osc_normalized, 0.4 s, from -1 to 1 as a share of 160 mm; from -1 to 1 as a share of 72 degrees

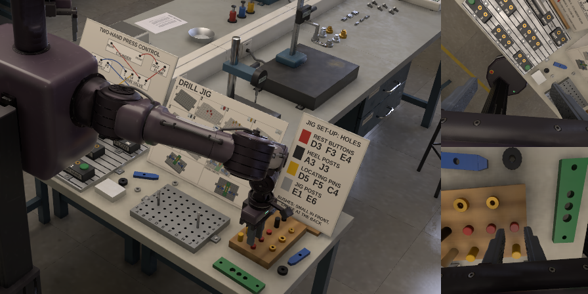R 379 -457 64, 0 1 -100, -100 9 0, 28. L 368 248 454, 0 0 -100, 64 -77 0, 110. Base. Camera -858 -992 1274, 73 39 -57, 52 -85 8

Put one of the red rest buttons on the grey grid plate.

[0.000, -0.003, -0.118, 0.000, 0.000, 0.000, 0.49, -0.002, 0.002, 0.000, 0.000, 0.000, 0.000, -1.00, 0.000, 0.000, 0.000]
